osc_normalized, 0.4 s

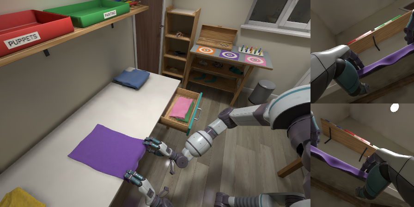R 668 -109 777, 98 11 -17, 17 -1 99, 53, tips 21 23 153, 30 96 155, 5 97 154. L 666 107 779, 98 -11 -17, -17 -1 -98, 52, tips 22 -23 153, 30 -94 155, 6 -96 155. Base. Camera 434 352 1649, 28 -68 -68, -91 -41 4

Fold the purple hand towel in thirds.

[-0.031, 0.003, 0.031, 0.000, 0.000, 0.000, 0.21, 0.002, 0.035, 0.003, 0.000, 0.000, 0.000, 0.006, 0.006, 0.003, -0.026, 0.003, 0.038, 0.000, 0.000, 0.000, 0.29, 0.002, -0.035, 0.003, 0.000, 0.025, 0.000, 0.000, 0.000, 0.000, 0.000, 0.000, 0.000]
